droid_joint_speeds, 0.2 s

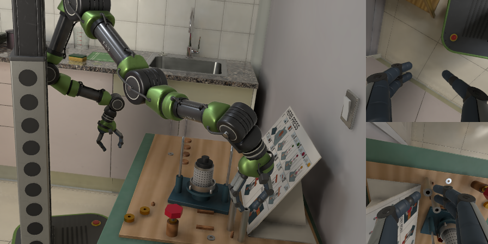R joints 61 53 44 31 -75 122, 461 -815 945, -4 0 -100, -99 11 4, 25, tips 0 -21 145, 12 20 147, -12 21 147. L joints 3 -29 100 0 -97 0, 232 227 641, 24 1 -97, -97 -5 -25, 59, tips 0 39 145, 12 -37 146, -12 -37 146. Torso joints 627. Base. Camera 5 -1633 1500, 28 89 -35, 96 -27 9

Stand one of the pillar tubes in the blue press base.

[0.01, 0.00, -0.18, 0.08, 0.14, -0.16, 0.81, 0.000, 0.000, 0.000, 0.000, 0.000, 0.000, 0.000, 0.000, 0.000, 0.00, 0.00, 0.00, 0.00, 0.00, 0.00, 0.53, 0.000, 0.000, 0.000, 0.000, 0.000, 0.000, 0.000, 0.000, 0.000, 0.000, 0.000, 0.000, 0.00]
